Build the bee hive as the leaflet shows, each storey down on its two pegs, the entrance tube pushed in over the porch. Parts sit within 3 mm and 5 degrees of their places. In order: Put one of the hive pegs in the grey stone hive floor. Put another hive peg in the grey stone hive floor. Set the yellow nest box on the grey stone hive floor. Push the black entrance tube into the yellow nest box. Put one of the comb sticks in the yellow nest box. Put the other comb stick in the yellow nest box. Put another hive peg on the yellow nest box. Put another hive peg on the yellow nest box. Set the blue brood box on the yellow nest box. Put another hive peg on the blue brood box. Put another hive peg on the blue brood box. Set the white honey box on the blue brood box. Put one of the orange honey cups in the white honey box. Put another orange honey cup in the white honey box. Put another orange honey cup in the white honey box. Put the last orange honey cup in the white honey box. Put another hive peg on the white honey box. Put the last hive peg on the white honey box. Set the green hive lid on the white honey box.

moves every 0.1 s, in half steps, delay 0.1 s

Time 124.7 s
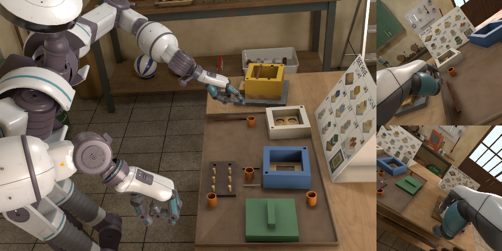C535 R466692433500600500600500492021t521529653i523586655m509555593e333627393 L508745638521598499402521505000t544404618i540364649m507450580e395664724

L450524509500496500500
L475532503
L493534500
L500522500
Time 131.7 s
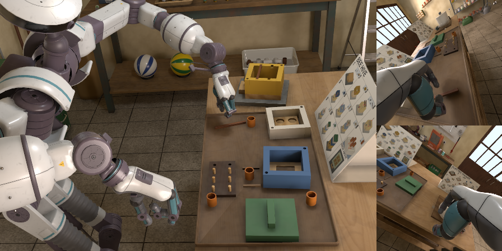C535 R466692433500600499600500492021t521529653i523586655m509555593e333627393 L515747622502600498468502595012t524467633i526422635m508446592e423661715

L523510488504524505500t500496500m500500501
L517504490502516503500t500498500e536500481
L509498496501508502500t500499499i500502499m500500499e520492490
L503498500t500501500i500500499m500500499e505500496
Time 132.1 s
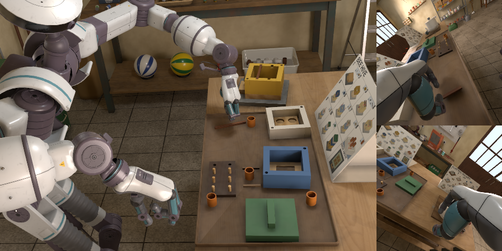C535 R466692433500600499600500492021t521529653i523586655m509555593e333627393 L518748620499600500481500598009t524464633i526422635m509446593e431661711

Lm499500500e502502499
Lt500498500i500502500m500500499
Lt501496499i501504499m500500496
Lt501495499i501505499
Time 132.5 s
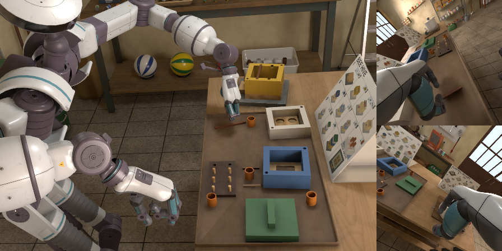C535 R466692433500600499600500492021t521529653i523586655m509555593e333627393 L518748620499600500481500598007t524463633i527424635m508445591e431662711

Lt500499501i500498501m500500502
Lm500500503
L500502500i499496501
L499516498499502498500t500501500m500500501
